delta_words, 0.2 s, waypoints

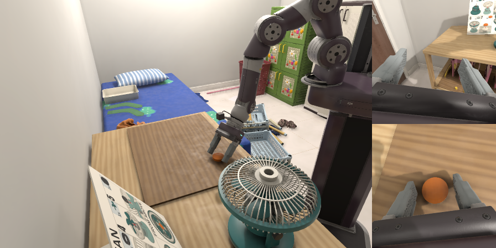R 97 531 714, -52 74 -43, -64 0 77, 66. L 702 383 364, -67 7 -74, -69 30 65, 94. Base. Camera 564, -3 48 88, 100 5 0

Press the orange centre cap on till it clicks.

R right 0 close 40 L right 0 B500500500
